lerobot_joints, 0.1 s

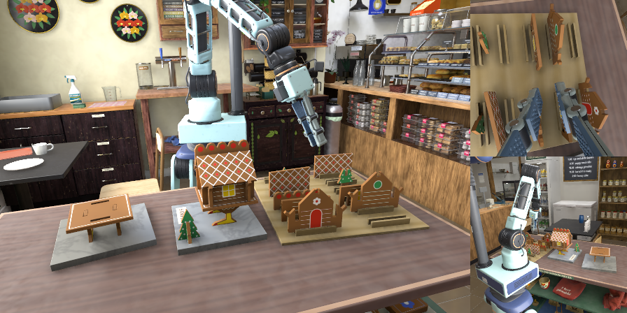R joints 0 26 36 104 -1 33 104, 494 333 210, 18 39 -90, 93 23 28, 22. Torso joints 409. Base. Camera 1284 114 427, -95 0 -31, 1 100 -4
{"j1.pos": 0.0, "j2.pos": 26.3, "j3.pos": 35.8, "j4.pos": 104.0, "j5.pos": -1.0, "j6.pos": 33.0, "j7.pos": 103.9, "grip.pos": 16, "t1.pos": 408.6, "forward.pos": 0.0, "left.pos": 0.0, "turn_left.pos": 0.0}

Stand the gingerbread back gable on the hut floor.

{"j1.pos": -13.2, "j2.pos": 33.2, "j3.pos": 28.6, "j4.pos": 90.4, "j5.pos": -5.8, "j6.pos": 42.2, "j7.pos": 115.2, "grip.pos": 16, "t1.pos": 408.6, "forward.pos": 0.0, "left.pos": -0.1, "turn_left.pos": 0.0}
